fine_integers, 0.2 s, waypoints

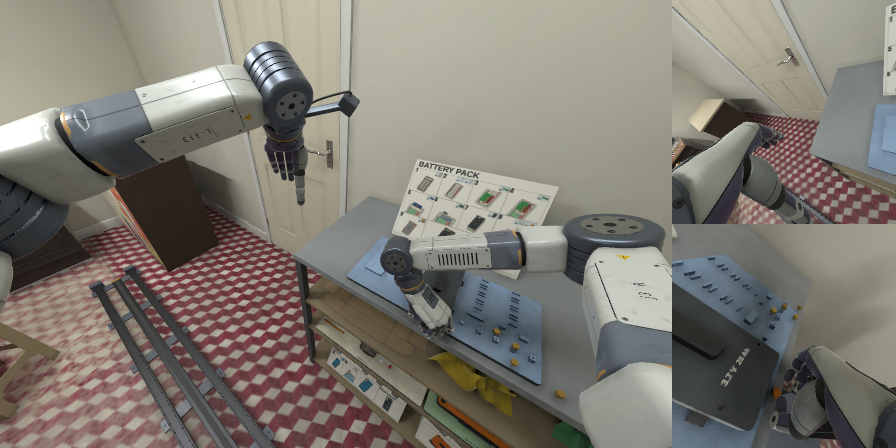R 389 -315 13, 0 0 -100, -80 -60 0, 12, tips 17 28 107, 18 67 108, 6 43 74, -10 40 66, -21 39 60. L 589 -40 341, 0 0 -100, -100 0 0, 96, tips 15 12 123, 21 -106 124, 4 -106 125, -13 -107 122, -28 -104 102. Base. Camera 135 -20 560, 79 -18 -58, -23 -97 0
38916,-31450,1275,28116,-13992,8,1242,1722,2757,10667,1759,6657,10794,641,4340,7419,-954,3980,6553,-2149,3924,5985,58893,-3954,34116,22216,-22212,-1,9600,1504,1197,12309,2112,-10565,12424,397,-10619,12530,-1256,-10691,12154,-2816,-10438,10222,0,0,0

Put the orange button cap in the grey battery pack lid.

38940,-31354,814,28114,-13996,9,1260,1718,2765,10672,1762,6640,10786,639,4342,7431,-956,3994,6533,-2120,3955,5952,58892,-3963,34118,22215,-22213,-1,9600,1504,1197,12309,2112,-10565,12424,397,-10619,12530,-1257,-10691,12154,-2817,-10438,10222,1,1,0
